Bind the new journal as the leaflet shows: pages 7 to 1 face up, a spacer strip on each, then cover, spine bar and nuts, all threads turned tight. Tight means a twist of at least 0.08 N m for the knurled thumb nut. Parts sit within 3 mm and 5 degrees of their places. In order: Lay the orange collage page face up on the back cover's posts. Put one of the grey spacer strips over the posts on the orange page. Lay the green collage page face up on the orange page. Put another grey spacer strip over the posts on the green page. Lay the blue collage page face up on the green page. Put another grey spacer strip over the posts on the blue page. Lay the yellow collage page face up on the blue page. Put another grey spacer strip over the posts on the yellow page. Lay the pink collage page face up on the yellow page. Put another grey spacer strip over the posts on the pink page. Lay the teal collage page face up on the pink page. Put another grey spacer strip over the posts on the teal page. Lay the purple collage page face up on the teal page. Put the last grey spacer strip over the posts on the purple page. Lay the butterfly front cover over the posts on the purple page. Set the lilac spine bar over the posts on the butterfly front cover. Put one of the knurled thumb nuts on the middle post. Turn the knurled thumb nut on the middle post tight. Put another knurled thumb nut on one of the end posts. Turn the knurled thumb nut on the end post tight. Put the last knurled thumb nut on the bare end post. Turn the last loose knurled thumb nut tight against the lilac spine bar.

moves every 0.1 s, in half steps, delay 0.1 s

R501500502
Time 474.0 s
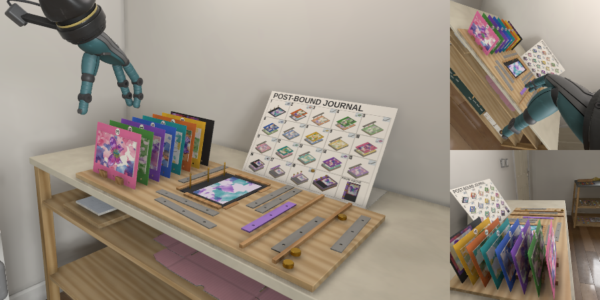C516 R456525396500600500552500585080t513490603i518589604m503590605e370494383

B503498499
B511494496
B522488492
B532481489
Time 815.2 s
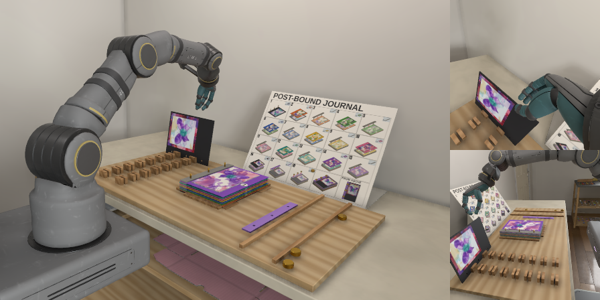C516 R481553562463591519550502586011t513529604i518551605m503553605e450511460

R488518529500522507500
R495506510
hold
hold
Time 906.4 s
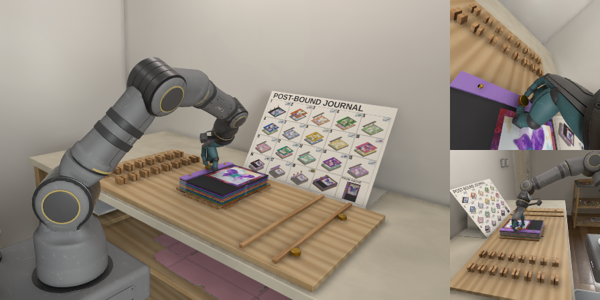C516 R493591513500600500456500590011t514522591i514556592m506536562e470521426

R501498502500502500500t500499500i500498499
R500498500500506500500t501506497i502491495m500500498
R502500499500512500500t502514493i503485491m500500497
R502500499500522500500t503519490i504482489
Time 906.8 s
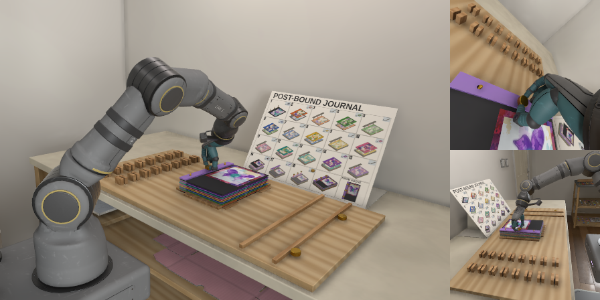C516 R493591513500600500457500590008t514524591i515553592m506536562e469521426

R502498499500534500500m500500497
R502498499500544500500t503519490i503481489
R502498499500550500500m500500497
R502500499502552499500i504481488
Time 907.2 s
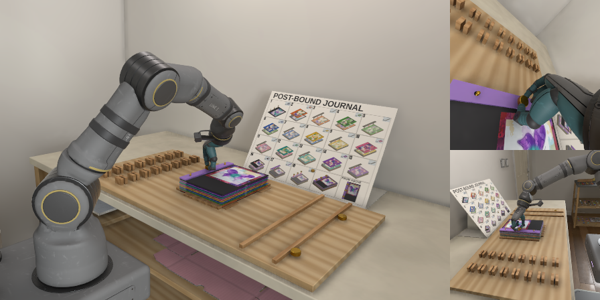C516 R493591513500600499472501596007t514525590i515553592m506537558e466518425

R502500499502552499500t503519489m500500497
R502500499500552500500
R502500499500552500500
R502500499500552500500i503482489m500501498
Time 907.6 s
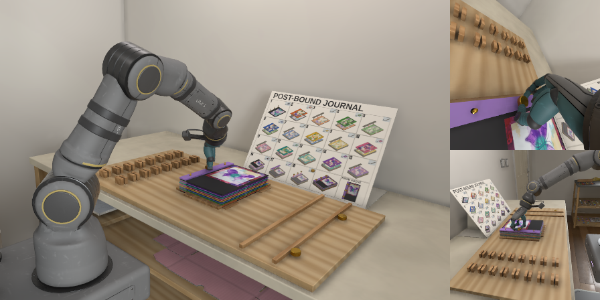C516 R493591513500600500500500600007t513525591i516553592m506537555e458514424

R502500499500552500500
R502500499500552500500
R503500498500554500500
R503500498500554500500
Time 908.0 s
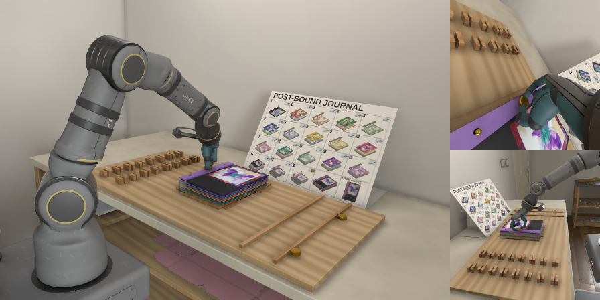C516 R493591513500600500528500596007t511525590i516553592m506538553e451511426

R505500497500554500500t508518490m500500499
R505500497500554500500t510518490
R505500497500554500500t511517490i502483490
R507500496500554500500
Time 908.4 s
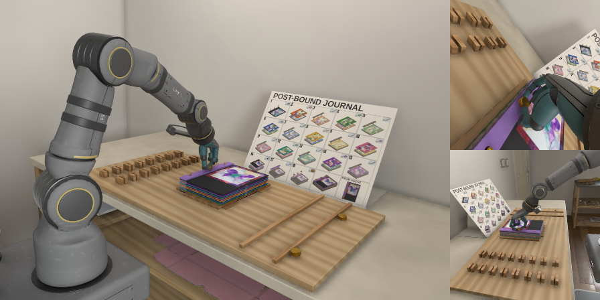C516 R492590513500600500554500584007t506526590i516553592m506538553e445510428

R507500496500556500500t514516491i501484491
R508500495500556500500i501485491
R503500498500488500500t513515492i501486492
R504500500t507514493
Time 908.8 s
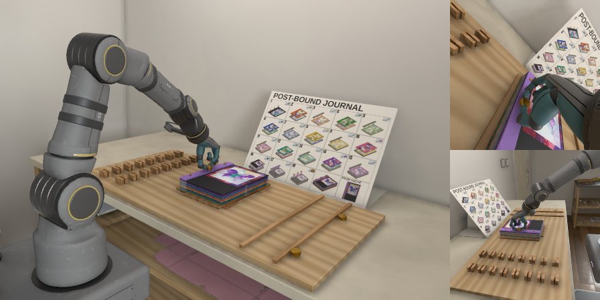C516 R492590513500600500576500565006t513525590i518552592m506538552e441510431

hold
hold
hold
hold
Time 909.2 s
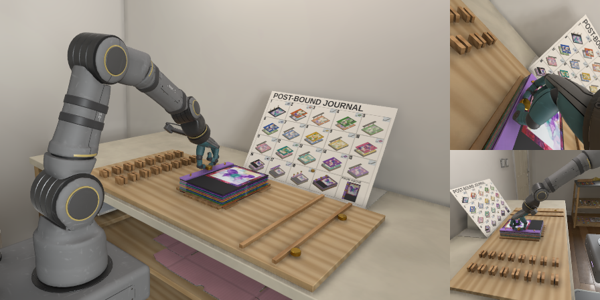C516 R492590513500600500567500574007t516525590i515552592m506538552e442510430

R502500499t503514493i502487493
hold
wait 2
R503500498500496500500t502510496i501490495
R503500498500494500500t500503499i500497499
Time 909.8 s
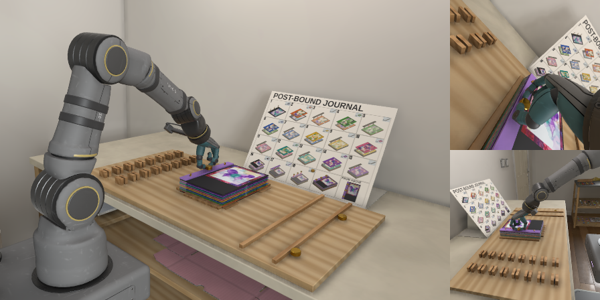C516 R492590513500600500567500575007t517525590i516551592m506538552e442510430

R503500498500492500500t500499500i500501500
R503498498500490500500t500498500i500502500
R503496498500490500500t499497500i500503500
R503492501500492500500t499497501i500503500
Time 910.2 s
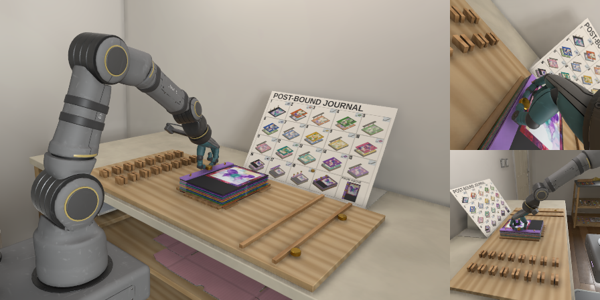C516 R492590513500600500563500578009t517523590i516553592m506538552e443510429

R503482501t499494501i499507500m500499502
R500470500t499497500m500499505
R500454500500498500500t498499499i498504499m500500506
R500444500m500500505
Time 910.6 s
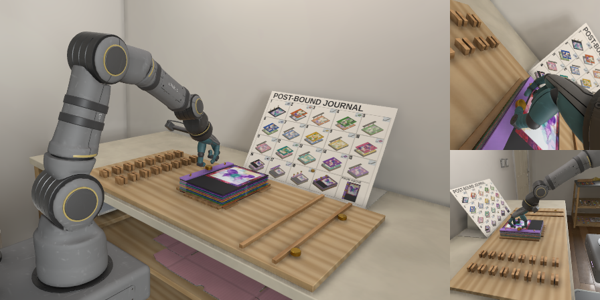C516 R492587513500600500561500579017t516519591i515560592m506536556e442509428

R500454500m500500505
hold
hold
Rm500500501
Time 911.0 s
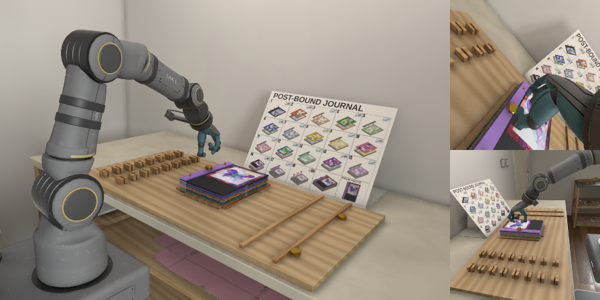C516 R492581513500600500561500580016t514519590i514560591m506537561e441509426

hold
hold
R545504474t500498500i500501500
R590508447500502500500
R626512426
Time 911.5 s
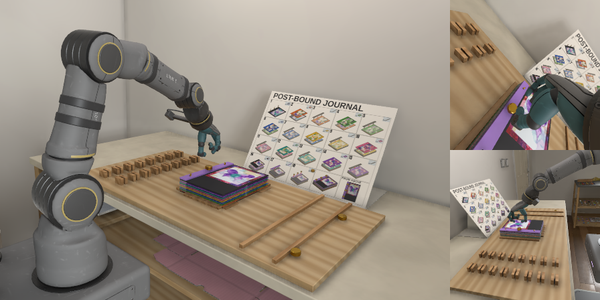C516 R493581512500600500560500580017t514519590i514560591m506536562e441509426

R638514419
R640514415500502500500
R640514415
R639514413500502500500
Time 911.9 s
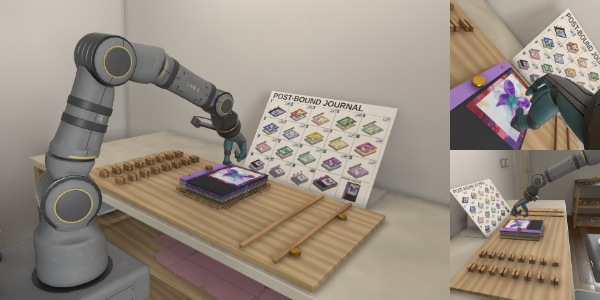C516 R514583500500600500561500579019t514517590i514561591m506536562e448510425

R639514413500502500500
R640514415
R640514415500504500500
R640514415
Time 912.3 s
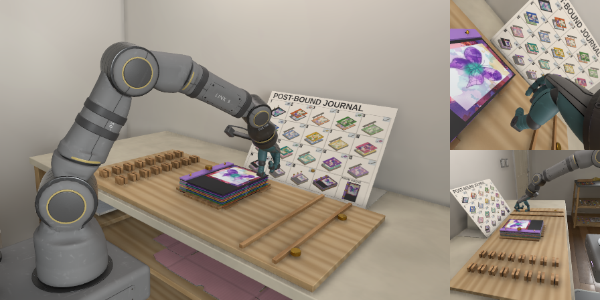C516 R533585488500600500562500578019t514517590i514561591m506536562e459514424

R639514413
R639516413
R636518415501502497500
R626536422
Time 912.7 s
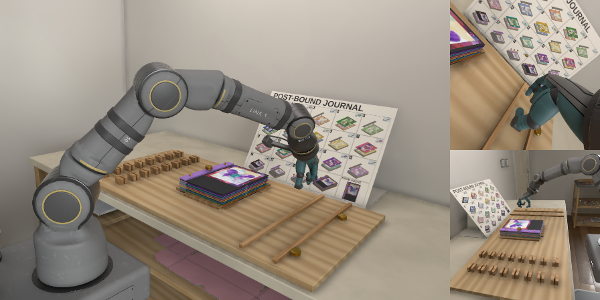C516 R558587473499600500563501578019t514517590i514561591m506536562e473523422

R609550433
R574546452500502500500
R540528474
hold
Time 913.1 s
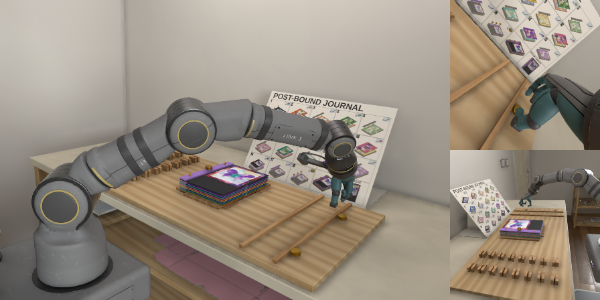C516 R576594462499600500564501577019t514517590i514561591m506536562e487539421

hold
hold
hold
hold
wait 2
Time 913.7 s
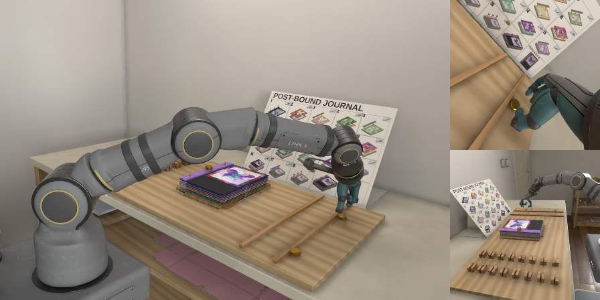C516 R578595460499600500564501577019t514517590i514561591m506536562e488542420

R498516501501500497500
R497530502
R497536502
R498532501
hold
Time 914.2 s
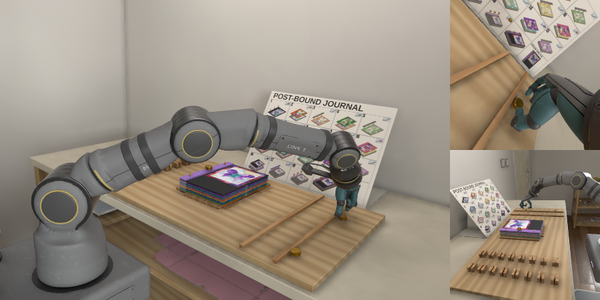C516 R578598460500600500564500577019t514517590i514561591m506536562e488541420

R500510500
hold
hold
hold
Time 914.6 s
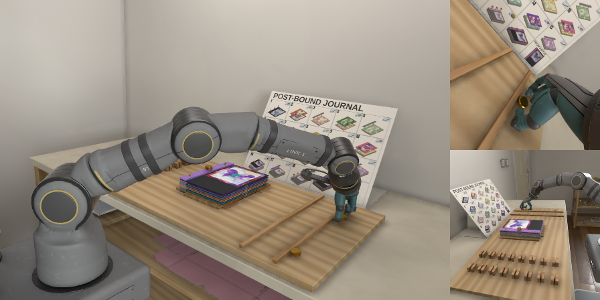C516 R578601460501600500564500577019t514517590i514561591m506536562e488542420

Rt500503500i500497500
Rt500505500i500495500
hold
Rt500503500i500495500
Rt500502500i500495500
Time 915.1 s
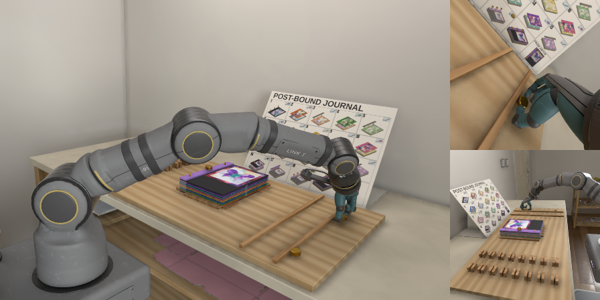C516 R578601460500600500564500577012t514521590i514557591m506536562e488542420

Rt500502500
Ri500499500
Rt500505498i501494497m500500499
Rt502513494i503487492m500500497
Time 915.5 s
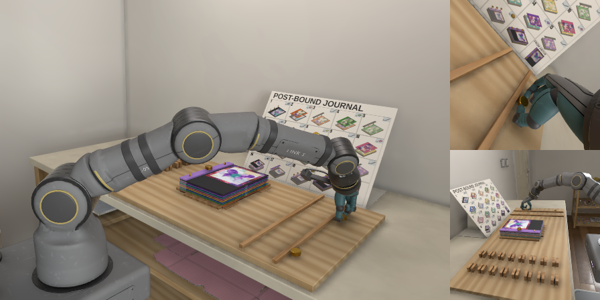C516 R578601460501600500564500577009t514523591i515554592m506536562e488542420

Rt502518491i504482489
Ri503484490m500500497
Rt503518491i503482490m500500497
Ri503483491
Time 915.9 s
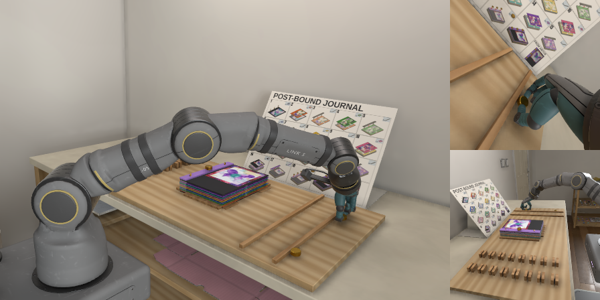C516 R578601460500600500564500577007t513524590i515552591m506537559e488542420

Rt503516492i503484491m500500497
Rt503515493i503485492
Rt503513494i502487493m500500498
Rt503511495i502488494m500500498
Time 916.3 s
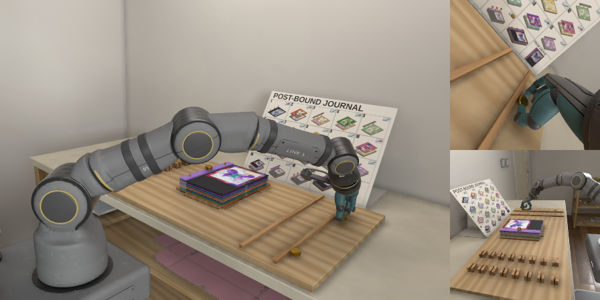C516 R578601460501600500564500577007t513525591i515552592m506537555e488542420

R500496500t502510495i502489495m500501498
R500484500t502509495i502490495
R500464500t502509496
R500442500t502508496i502491496
